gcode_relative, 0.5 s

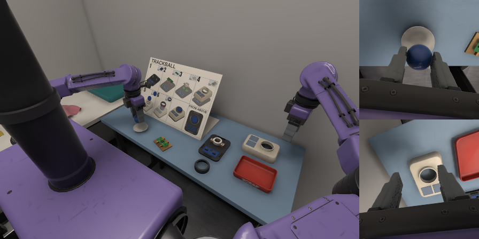R 610 -306 933, 0 0 -100, -98 19 0, 62. L 422 288 876, 0 0 -100, -23 -97 0, 43. Base. Camera 15 -242 1348, 65 46 -61, 57 -82 -2

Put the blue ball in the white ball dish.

T2 G91 G1 X3.1 Y2.1 Z-33.1 A0.0 B0.0 C0.0 S39.5
